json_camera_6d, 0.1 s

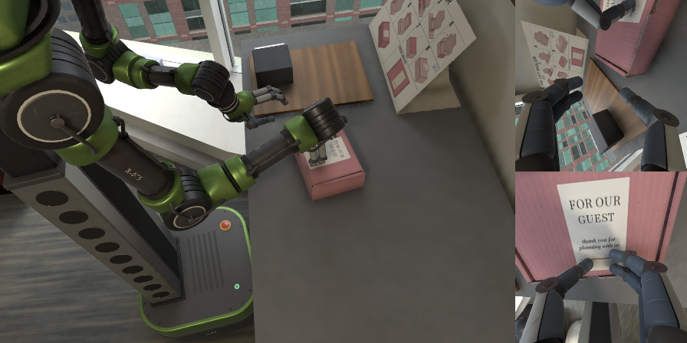R 150 -49 1091, 12 53 84, 25 80 -55, 22, tips 0 -20 145, 12 19 146, -12 19 146. L 50 -172 1106, 84 -3 54, -39 65 65, 53, tips 0 36 145, 12 -34 147, -12 -35 147. Base. Camera 1789, -11 -53 -84
{"right": {"position": [0.150, -0.049, 1.091], "rotation": [0.961, -0.273, 0.033, 0.246, 0.801, -0.546], "gripper": 0.022, "thumb": [0.000, -0.020, 0.145], "index": [0.012, 0.019, 0.146], "middle": [-0.012, 0.019, 0.146]}, "left": {"position": [0.050, -0.172, 1.106], "rotation": [0.374, 0.760, -0.532, -0.393, 0.650, 0.651], "gripper": 0.053, "thumb": [0.000, 0.036, 0.145], "index": [0.012, -0.034, 0.147], "middle": [-0.012, -0.035, 0.147]}, "base": [0.000, 0.000, 0.000]}

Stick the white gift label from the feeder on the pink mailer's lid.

{"right": {"position": [0.149, -0.056, 1.075], "rotation": [0.963, -0.268, 0.041, 0.247, 0.806, -0.538], "gripper": 0.051, "thumb": [0.000, -0.039, 0.145], "index": [0.012, 0.036, 0.146], "middle": [-0.012, 0.033, 0.147]}, "left": {"position": [0.051, -0.172, 1.106], "rotation": [0.374, 0.760, -0.531, -0.394, 0.649, 0.651], "gripper": 0.053, "thumb": [0.000, 0.036, 0.146], "index": [0.012, -0.034, 0.147], "middle": [-0.012, -0.035, 0.147]}, "base": [0.000, 0.000, 0.000]}
